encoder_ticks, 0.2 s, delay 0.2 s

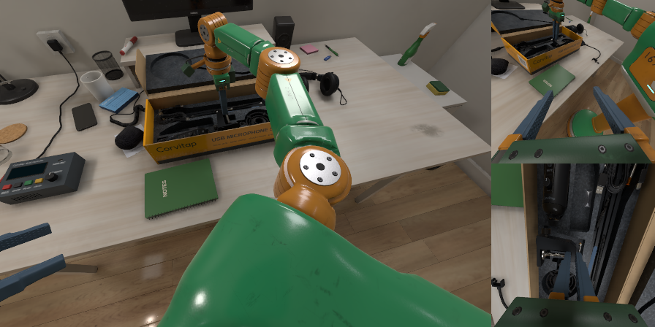R joints 92 60 -87 47 -93 94 -60, 392 -430 110, 0 0 -100, 73 -69 0, 9. L joints 71 45 -48 87 -54 90 -38, 354 55 237, -21 -81 -54, -96 5 29, 80. Torso joints 712. Camera 89 -61 517, 27 -46 -85, -86 -51 0
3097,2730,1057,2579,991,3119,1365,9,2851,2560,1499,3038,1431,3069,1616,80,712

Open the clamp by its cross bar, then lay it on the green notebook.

3175,2677,1075,2654,984,3196,1530,0,2845,2535,1495,3062,1394,3017,1610,69,712
